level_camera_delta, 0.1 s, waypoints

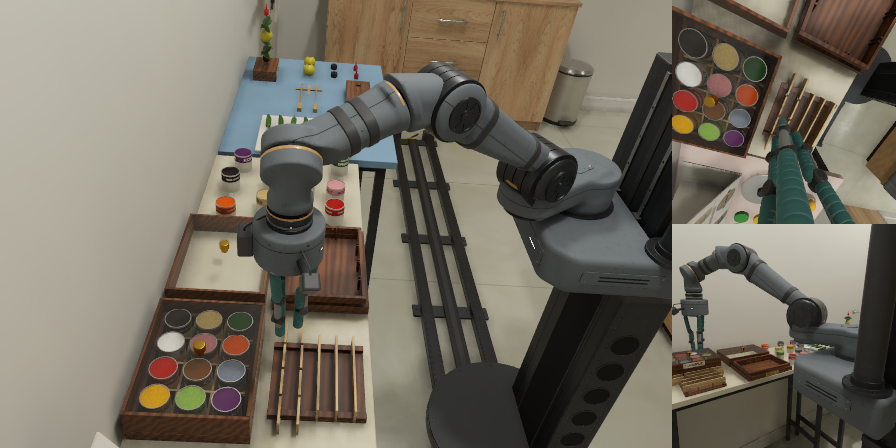R -29 663 628, 0 100 1, 43 -1 90, 22. Base. Camera 802, 4 60 80, 100 -7 0

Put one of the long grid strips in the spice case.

R498527493499504501500 B500500500
